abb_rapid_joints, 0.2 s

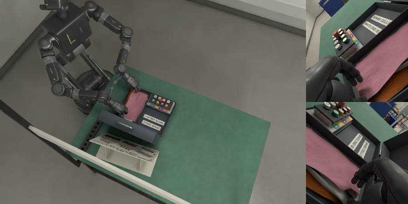R joints 64 31 -67 68 53 -48 19, 654 -174 861, 8 3 -100, 94 32 8, 28, tips 15 25 124, 23 68 125, 6 68 125, -10 41 66, -21 39 60. L joints 70 13 -83 75 28 -74 78, 603 19 861, 9 1 -100, -99 -15 -9, 27, tips 15 -26 124, 23 -67 125, 6 -68 125, -10 -41 66, -22 -39 59. Torso joints 312. Base. Camera 1331 -619 2564, -29 34 -90, 78 63 -1
T_ROB_R: MoveAbsJ [64.0,31.0,-67.0,68.4,52.9,-48.1,19.4], vmax, fine, tool0;
T_ROB_R: g_MoveTo 27.9;
T_ROB_R: Set_thumb [15.0,25.2,124.1];
T_ROB_R: Set_index [23.3,68.0,125.3];
T_ROB_R: Set_middle [6.1,68.1,125.2];
T_ROB_R: Set_ring [-9.7,40.5,66.0];
T_ROB_R: Set_little [-21.0,39.2,59.5];
T_ROB_L: MoveAbsJ [69.6,12.6,-82.9,75.1,27.6,-73.8,77.9], vmax, fine, tool0;
T_ROB_L: g_MoveTo 26.6;
T_ROB_L: Set_thumb [14.9,-25.8,124.1];
T_ROB_L: Set_index [23.4,-67.0,125.2];
T_ROB_L: Set_middle [6.3,-67.7,125.0];
T_ROB_L: Set_ring [-9.7,-40.6,65.7];
T_ROB_L: Set_little [-21.6,-39.4,59.2];
Set_torso [312.0];
Set_base [0.0,0.0,0.0];

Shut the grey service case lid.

T_ROB_R: MoveAbsJ [64.4,31.9,-66.8,70.4,52.8,-49.4,20.4], vmax, fine, tool0;
T_ROB_R: g_MoveTo 27.7;
T_ROB_R: Set_thumb [15.4,25.8,124.8];
T_ROB_R: Set_index [24.0,67.4,126.1];
T_ROB_R: Set_middle [6.0,67.7,125.4];
T_ROB_R: Set_little [-20.8,39.2,59.5];
T_ROB_L: MoveAbsJ [70.0,13.3,-82.5,77.1,28.0,-75.3,77.9], vmax, fine, tool0;
T_ROB_L: Set_thumb [14.9,-25.9,124.1];
T_ROB_L: Set_index [23.4,-66.9,125.3];
T_ROB_L: Set_middle [6.1,-68.3,124.7];
T_ROB_L: Set_ring [-9.7,-40.6,65.8];
T_ROB_L: Set_little [-21.4,-39.4,59.2];
Set_base [0.0,0.2,0.0];
